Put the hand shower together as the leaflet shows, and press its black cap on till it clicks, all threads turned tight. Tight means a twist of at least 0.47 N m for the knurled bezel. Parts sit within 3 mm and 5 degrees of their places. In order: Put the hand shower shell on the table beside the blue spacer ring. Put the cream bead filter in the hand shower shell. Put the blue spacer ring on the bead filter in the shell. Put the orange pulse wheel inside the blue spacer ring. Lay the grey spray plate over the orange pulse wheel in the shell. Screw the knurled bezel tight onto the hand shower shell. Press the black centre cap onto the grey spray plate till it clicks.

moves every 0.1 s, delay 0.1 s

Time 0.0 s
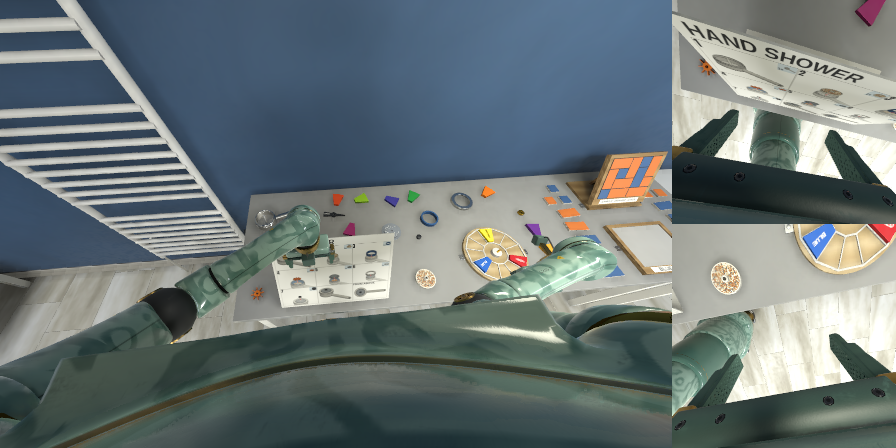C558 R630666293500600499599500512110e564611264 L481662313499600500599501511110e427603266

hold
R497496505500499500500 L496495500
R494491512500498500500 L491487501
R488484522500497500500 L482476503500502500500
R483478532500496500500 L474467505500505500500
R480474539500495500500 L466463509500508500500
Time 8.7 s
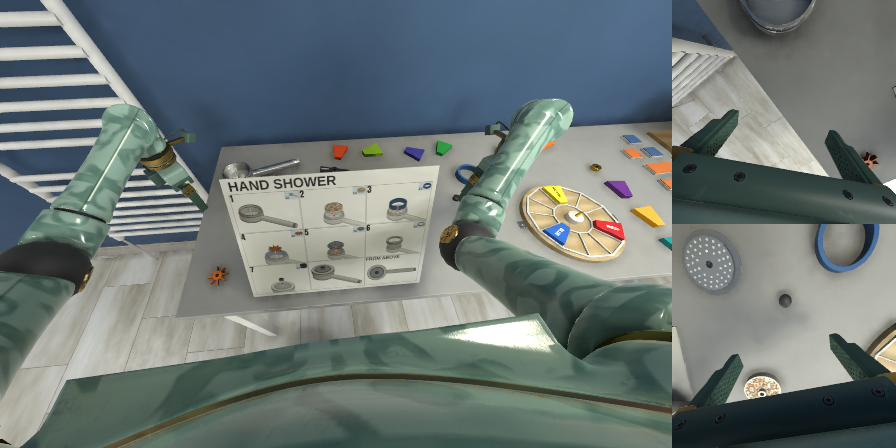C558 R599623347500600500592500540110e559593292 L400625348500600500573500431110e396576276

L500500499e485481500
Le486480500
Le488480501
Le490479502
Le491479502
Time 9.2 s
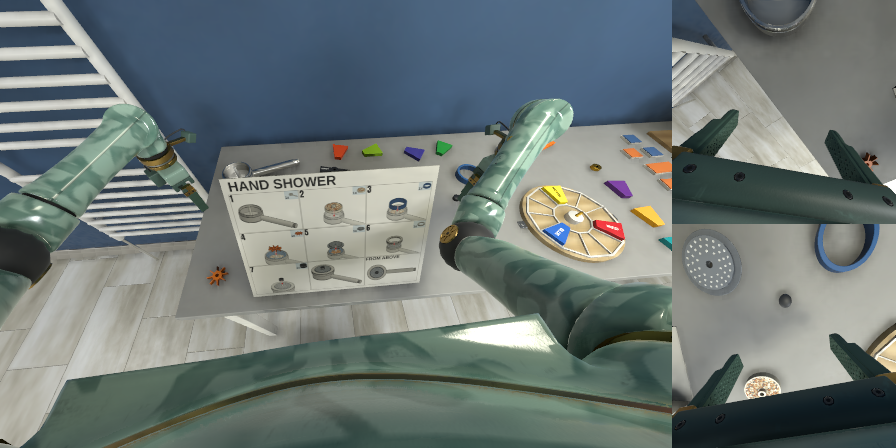C558 R599623347500600500592500540110e559593292 L400625348499600500573500432110e389565277

Le493479503
Le495480503
Le496480504
hold
hold
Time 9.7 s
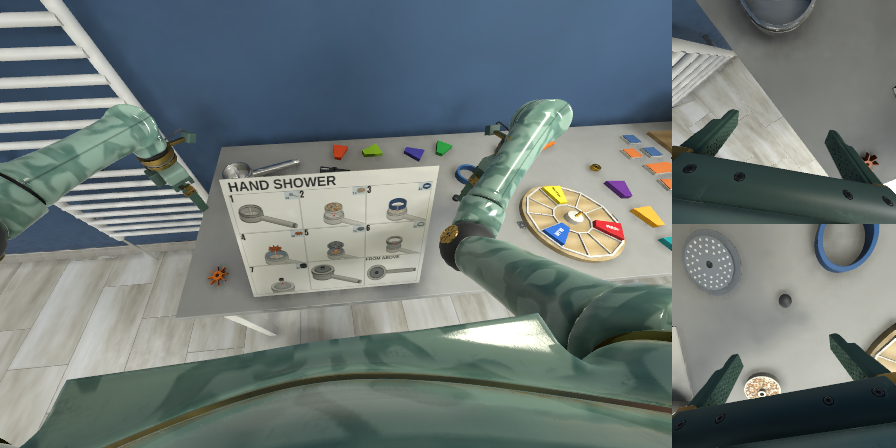C558 R599623347500600500592500540110e559593292 L400625348500600500573500431110e386556278

hold
hold
B501499500
B504498499
R500500500 B509495498
B514493497
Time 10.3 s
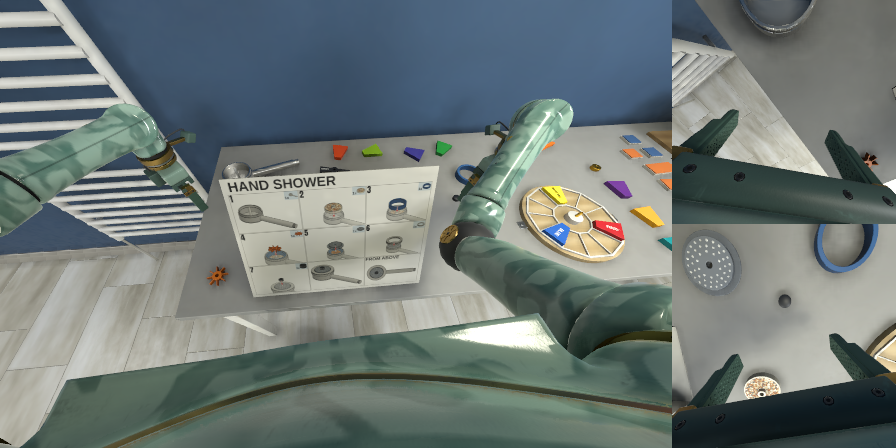C558 R599623347500600500592500540110e560593292 L400625348500600500573500431110e386555279

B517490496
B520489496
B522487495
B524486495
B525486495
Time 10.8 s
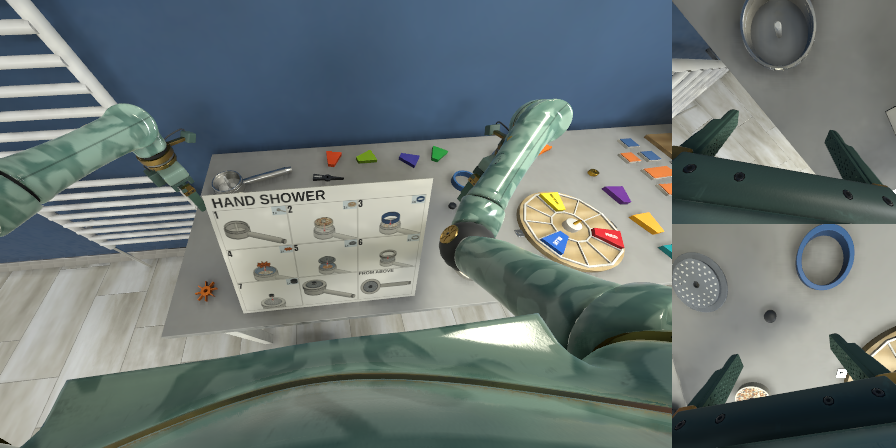C558 R599623347500600500592500540110e559593292 L400625348500600500573500431110e386555279

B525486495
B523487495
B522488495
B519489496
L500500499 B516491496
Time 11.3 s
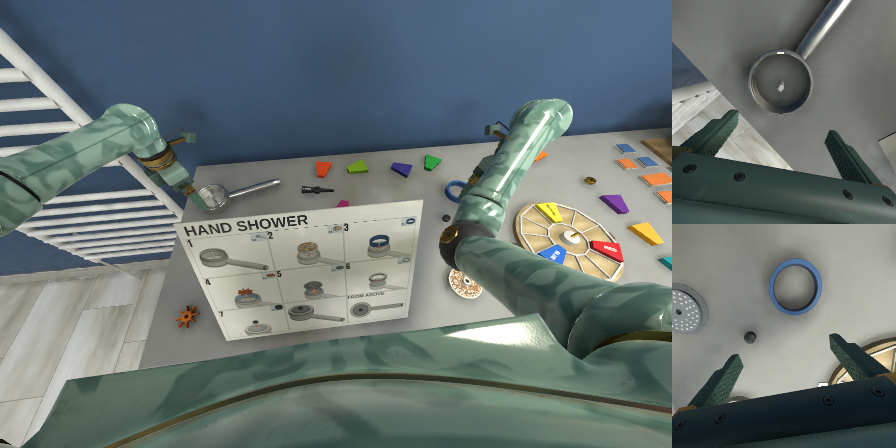C558 R599623347500600500592500540110e559593292 L400625348500600500573500431110e386555278

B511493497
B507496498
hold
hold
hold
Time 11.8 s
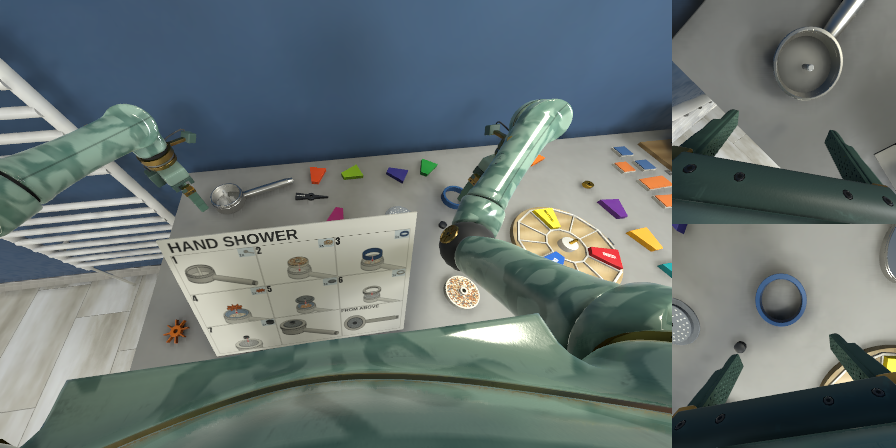C558 R599623347500600500592500540110e559593292 L400625348500600500573500431110e386555278

L509502505
L518504512
L525506517
L527507518
L528507518
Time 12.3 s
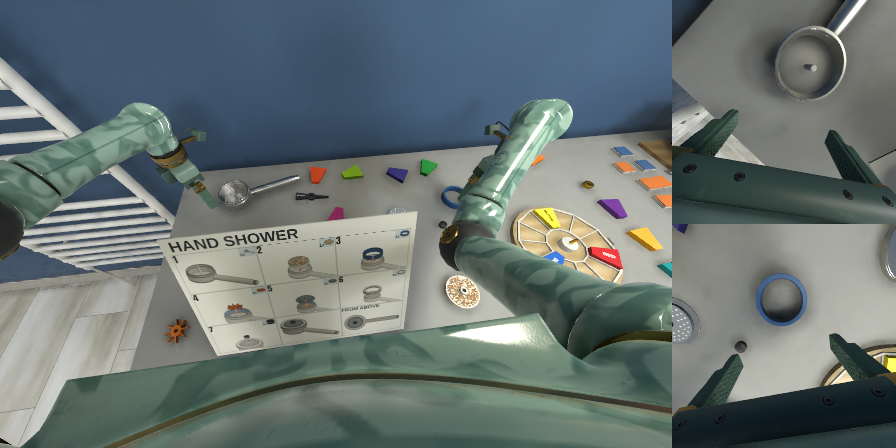C558 R599623347500600500592500540110e559593292 L408627353500600500573500431110e394557285

L526508518
L520512514
L513518508
L506522503
L501523501
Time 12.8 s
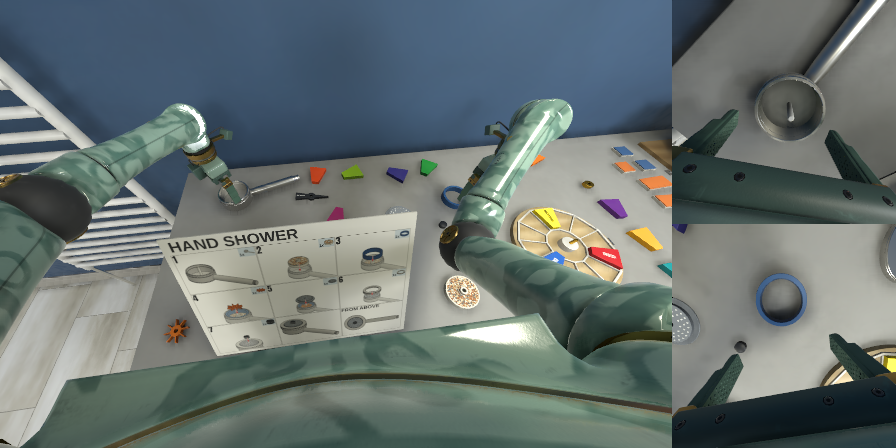C558 R599623347500600500592500540110e559593292 L418633360500600500573500432110e405560291

L500521500
L500518500
L500511500
L500505500
hold
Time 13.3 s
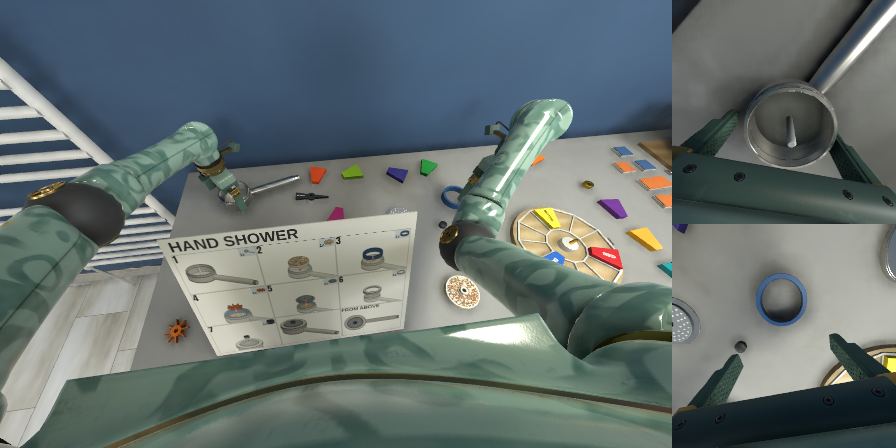C558 R599623347500600500592500540110e559593292 L418643360500600500573500431110e412565292

L500500499
L500500499500500500478
hold
hold
hold
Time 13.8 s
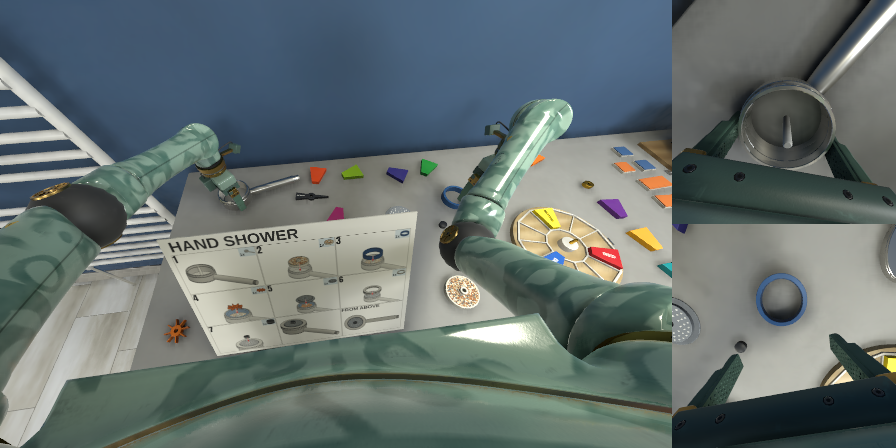C558 R599623347500600500592500540110e559593292 L419644360500600500573500431094e412565292

L500499500501500500492
hold
hold
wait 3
L500499501
hold
